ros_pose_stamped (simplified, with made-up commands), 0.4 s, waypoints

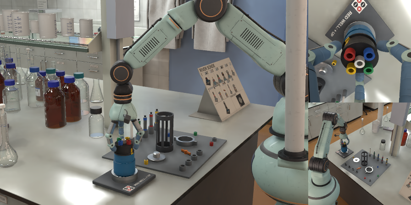R 466 299 940, -2 2 -100, 96 27 -2, 68, tips 0 -43 147, 37 20 147, -35 20 146. Base. Camera -303 1311 1446, 52 -81 -27, -84 -54 1
pose: {position: {x: 0.4658, y: 0.2992, z: 0.9400}, orientation: {x: -0.605, y: -0.796, z: 0.001, w: 0.014}}
gripper: {position: 0.0677}
thumb: {thumb_x: 0.0000, thumb_y: -0.0430, thumb_z: 0.1467}
index: {index_x: 0.0372, index_y: 0.0204, index_z: 0.1467}
middle: {middle_x: -0.0347, middle_y: 0.0202, middle_z: 0.1464}
base: {forward: 0.0000, left: 0.0000, turn_left: 0.000}

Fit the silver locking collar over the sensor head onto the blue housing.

pose: {position: {x: 0.4659, y: 0.2992, z: 0.9528}, orientation: {x: -0.605, y: -0.796, z: 0.001, w: 0.014}}
gripper: {position: 0.0701}
thumb: {thumb_x: 0.0000, thumb_y: -0.0435, thumb_z: 0.1467}
index: {index_x: 0.0377, index_y: 0.0218, index_z: 0.1467}
middle: {middle_x: -0.0375, middle_y: 0.0214, middle_z: 0.1469}
base: {forward: 0.0000, left: -0.0002, turn_left: 0.000}
